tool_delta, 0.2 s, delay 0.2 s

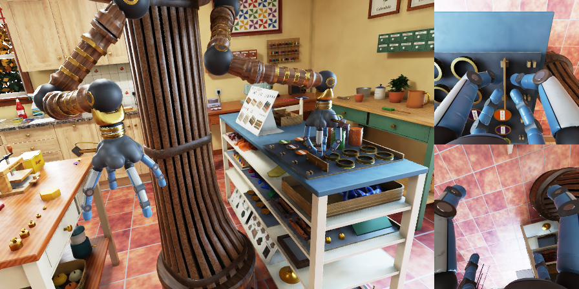R -281 351 632, 0 100 0, 73 0 68, 195, tips 0 -110 179, 109 0 179, 0 109 179, -109 0 179. L 402 409 1003, 0 100 0, -51 0 -86, 30, tips 0 24 178, 24 0 179, 0 -25 179, -25 0 179. Base. Camera 505, -3 33 94, 100 9 0

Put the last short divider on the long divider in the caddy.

R500500500500500500500m500500500 L501498501t500500500i500500500m500499500r500500500 B500500500
